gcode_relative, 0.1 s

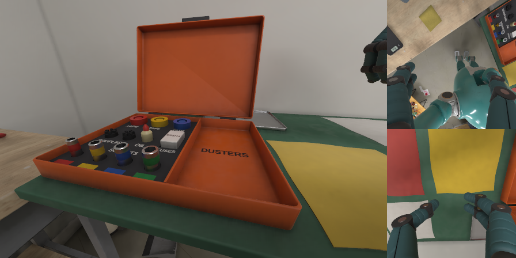R 102 -505 1075, -1 -1 -100, 82 57 -1, 46, tips 0 -32 146, 12 31 146, -12 31 146. L 289 233 1353, 0 0 -100, 0 -100 0, 126, tips 0 75 145, 12 -74 147, -12 -74 147. Base. Head -43 23. Camera 176 -64 1074, 67 -63 -39, -68 -73 0

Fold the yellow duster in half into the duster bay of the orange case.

T1 G91 G1 X6.0 Y1.3 Z-0.2 A0.0 B0.0 C0.7 S46.2
M100 (base) -0.3 0.2 -0.6
